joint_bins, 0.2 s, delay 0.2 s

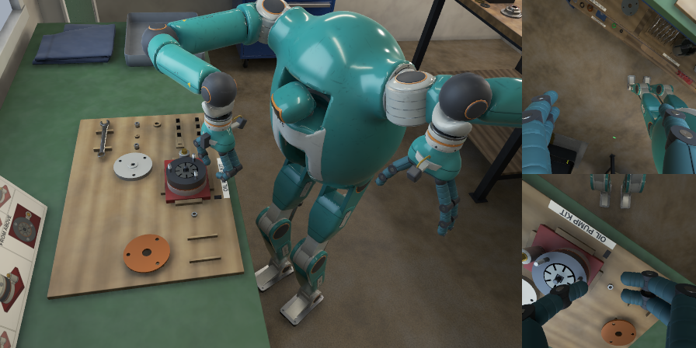R joints 94 35 -65 105 89 -98 -8, 397 -8 125, 1 -3 -100, -11 99 -3, 38, tips 0 -34 133, 12 21 131, -12 21 131. L joints 95 128 -61 134 -57 96 -59, 233 399 265, 1 0 -100, 0 -100 0, 126, tips 0 75 145, 12 -74 147, -12 -74 147. Torso joints 471. Base. Camera 825 577 822, -51 -51 -69, -75 65 7

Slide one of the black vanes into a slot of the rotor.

123 130 129 134 124 131 189 48 128 132 128 128 128 128 128 128 128 128 128 128 128 128 128 128 255 128 128 128 128 128 128 128 128 128 128 128 128 128
